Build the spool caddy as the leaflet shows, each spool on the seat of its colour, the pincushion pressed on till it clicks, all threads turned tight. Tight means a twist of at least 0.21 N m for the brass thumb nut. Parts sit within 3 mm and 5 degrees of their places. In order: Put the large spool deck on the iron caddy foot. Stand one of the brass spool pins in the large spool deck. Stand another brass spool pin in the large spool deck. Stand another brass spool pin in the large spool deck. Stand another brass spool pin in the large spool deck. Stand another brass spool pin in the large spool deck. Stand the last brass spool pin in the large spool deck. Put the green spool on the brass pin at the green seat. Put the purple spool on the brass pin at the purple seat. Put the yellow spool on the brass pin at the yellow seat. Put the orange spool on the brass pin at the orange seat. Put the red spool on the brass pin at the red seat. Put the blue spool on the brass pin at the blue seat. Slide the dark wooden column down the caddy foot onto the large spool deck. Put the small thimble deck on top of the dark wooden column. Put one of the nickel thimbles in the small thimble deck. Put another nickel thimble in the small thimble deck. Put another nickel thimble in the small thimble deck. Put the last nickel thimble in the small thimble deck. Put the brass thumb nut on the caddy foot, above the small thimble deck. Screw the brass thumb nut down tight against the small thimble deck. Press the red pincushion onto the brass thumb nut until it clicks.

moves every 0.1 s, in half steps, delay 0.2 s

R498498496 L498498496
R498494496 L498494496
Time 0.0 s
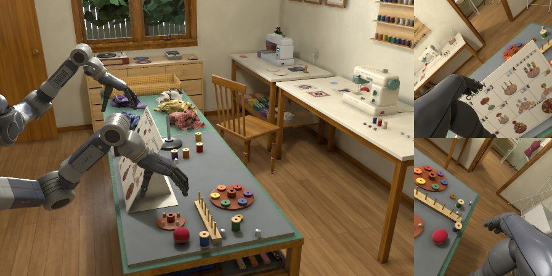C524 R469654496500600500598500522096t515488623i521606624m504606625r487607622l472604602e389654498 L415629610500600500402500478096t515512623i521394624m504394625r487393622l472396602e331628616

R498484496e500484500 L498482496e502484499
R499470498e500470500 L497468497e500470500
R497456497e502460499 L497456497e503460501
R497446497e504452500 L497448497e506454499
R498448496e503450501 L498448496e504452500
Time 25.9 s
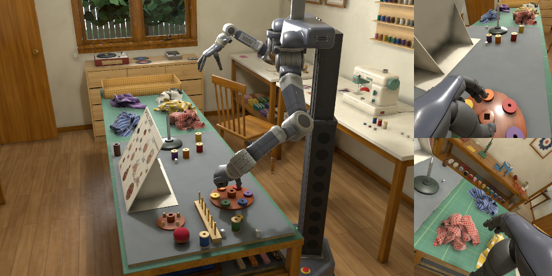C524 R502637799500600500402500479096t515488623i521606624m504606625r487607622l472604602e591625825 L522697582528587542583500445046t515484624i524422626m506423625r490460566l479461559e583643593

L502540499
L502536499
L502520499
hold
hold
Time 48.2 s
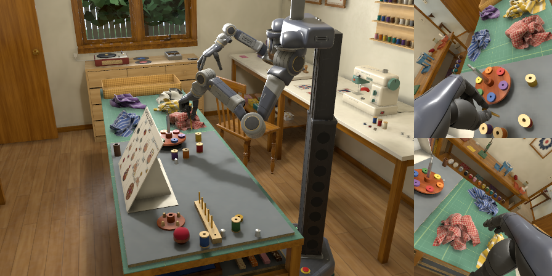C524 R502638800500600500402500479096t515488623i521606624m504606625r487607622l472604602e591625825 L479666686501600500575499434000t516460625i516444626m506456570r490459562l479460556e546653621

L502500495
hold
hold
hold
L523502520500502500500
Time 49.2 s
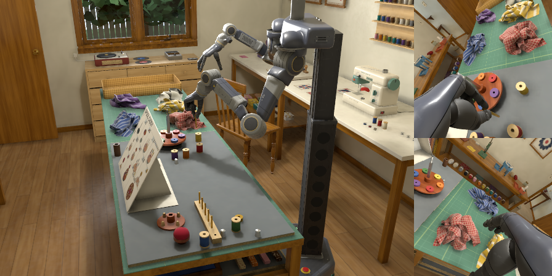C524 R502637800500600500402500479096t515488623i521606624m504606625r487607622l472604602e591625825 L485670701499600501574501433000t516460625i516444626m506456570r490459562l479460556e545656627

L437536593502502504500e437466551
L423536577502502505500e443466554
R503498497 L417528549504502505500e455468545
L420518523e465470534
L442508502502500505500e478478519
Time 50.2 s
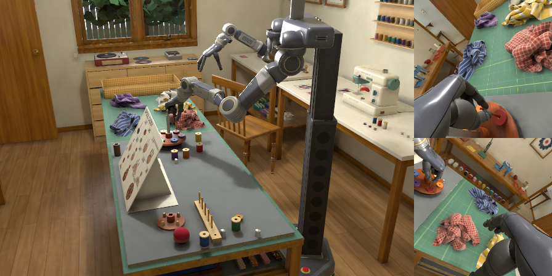C524 R502638800500600500402500479096t515488623i521606624m504606625r487607622l472604602e591625825 L458683724496600503572505431000t516460625i516444626m506456570r490459562l479460556e527644644

hold
hold
L500500496
L500502496
L501506497
L501512497
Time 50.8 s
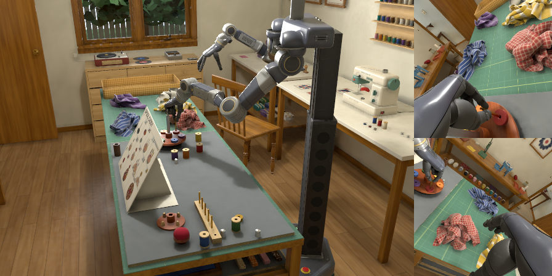C524 R502638800500600500402500479096t515488623i521606624m504606625r487607622l472604602e591625825 L457684724496600503572505431000t516460625i516444626m506456570r490459562l479460556e527645644

L501512497
L504510498
L504506498
hold
hold
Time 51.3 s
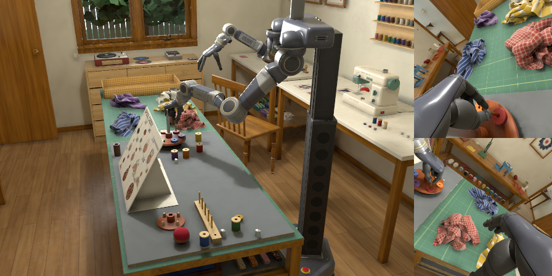C524 R502638800500600500402500479096t515488623i521606624m504606625r487607622l472604602e591625825 L457687724496600503572505431000t516460625i516444626m506456570r490459562l479460556e528646644

L501490497
L503482497
L503484497
hold
Lt499496499
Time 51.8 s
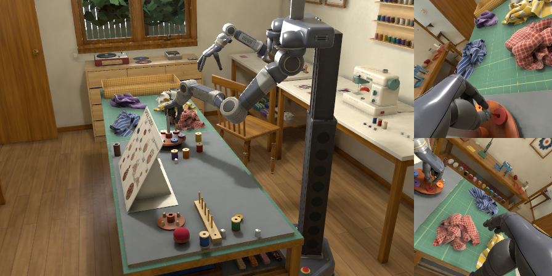C524 R502638800500600500402500479096t515488623i521606624m504606625r487607622l472604602e591625825 L457685724496600503572505431000t516460625i516444626m506456570r490459562l479460556e527645644

L502498499
hold
hold
L504504498498500501500t501495499
L506508499
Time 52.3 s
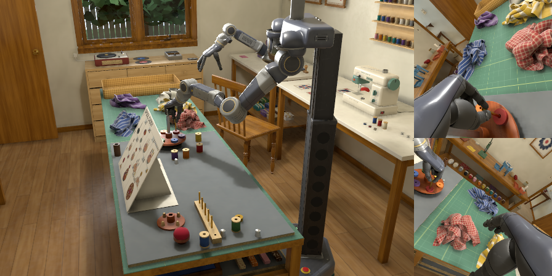C524 R502638800500600500402500479096t515488623i521606624m504606625r487607622l472604602e591625825 L457685724496600503572505431000t515460625i516444626m506456570r490459562l479460556e527645644

L504510500
L504510498
hold
hold
L501500497
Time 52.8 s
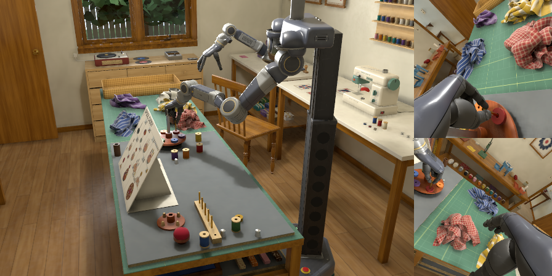C524 R502638800500600500402500479096t515488623i521606624m504606625r487607622l472604602e591625825 L458687724496600502572505431000t515460625i516444626m506456570r490459562l479460556e528646644

hold
Lt501497499i500504499
Lt500499500i500501500
L504500498500498500500t500501500i500499500
Lt500502500i500498500
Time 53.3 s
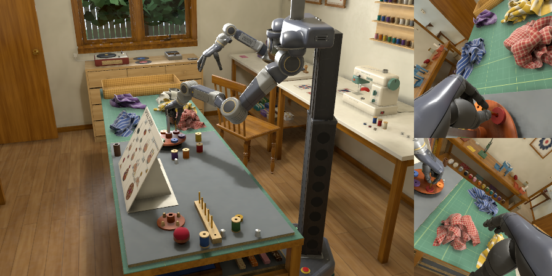C524 R502638800500600500402500479096t515488623i521606624m504606625r487607622l472604602e591625825 L458687724496600502572505431000t515460625i516444626m506456570r490459562l479460556e528646644

L502500499500502500500t500503500i500497500
L501496497t500505500i500495500
L501490497t500508500i499494500m500500502r500500502l500500501
L505474498t500507499l500500502
L511454495500498500500t500504499m500501503l500501503
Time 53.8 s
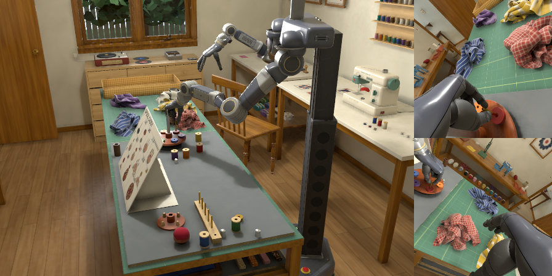C524 R502638800500600500402500479096t515488623i521606624m504606625r487607622l472604602e591625825 L458687724496600502572504431001t515464625i516440626m506456570r490459562l479460556e528645644

L521446488500494500500i499500500m500500502r500500502
L532448479500492500500m500500502e503500477
L542456461500490500500r500500502e513508466
L545462440500488500500m500500501
L548468421499486498500
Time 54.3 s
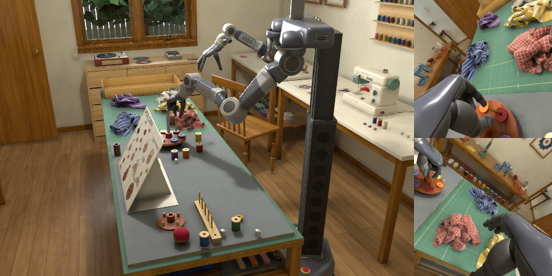C524 R502638800500600500402500479096t515488623i521606624m504606625r487607622l472604602e591625825 L463675721495600502575505434008t515470624i515437626m506456573r491459565l479461559e529646639

L549474405499484498500
L550482392499484498500
L548488384499484498500e570532451
L546494380498484496500e577530456
L544498379498482496500e583530469
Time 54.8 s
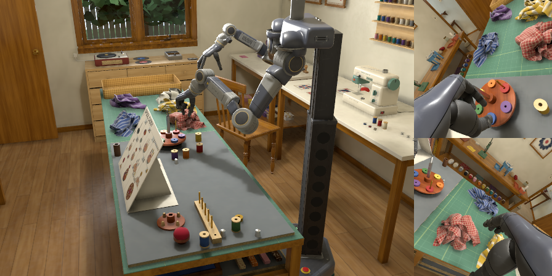C524 R502638800500600500402500479096t515488623i521606624m504606625r487607622l472604602e591625825 L475668697495600501584505446008t515470624i515437626m506456574r490459566l479461559e545655626

L541502378499482498500e586528481
L538504377499484498500
L537506378498484496500
L536510376498482496500
L535512374499482498500
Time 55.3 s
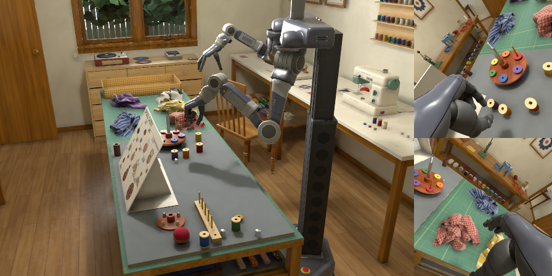C524 R502638800500600500402500479096t515488623i521606624m504606625r487607622l472604602e591625825 L486667664496600501592504460008t515470624i515437626m506456574r490459566l479461559e569663622

L534512377499482498500
L531512376499482498500e540506506
L529514377499484498500e532500498
L529514377499484498500e524498495
L529516377499482498500e519496489
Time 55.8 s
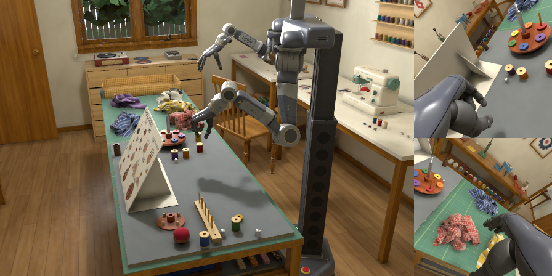C524 R502638800500600500402500479096t515488623i521606624m504606625r487607622l472604602e591625825 L495671630497600500597503477008t515470624i515437626m506456574r490459566l479461559e583666626

L528518377499482498500e515492480
L525518376499482498500e512490473
L525518376500482500500e504488474
L523518377500482500500e494490477
L521520378499482498500e492486468
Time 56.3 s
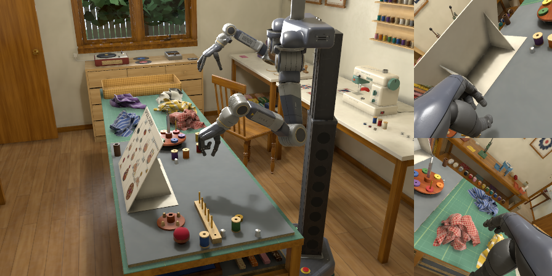C524 R502638800500600500402500479096t515488623i521606624m504606625r487607622l472604602e591625825 L502676596499600500600501493008t515470624i515437626m506456574r490459566l479461559e586664621

L520522379497482499500e496478458
L517522378498482501500e498472452
L514524377500482500500
L510526377500482500500
L504526379498482501500
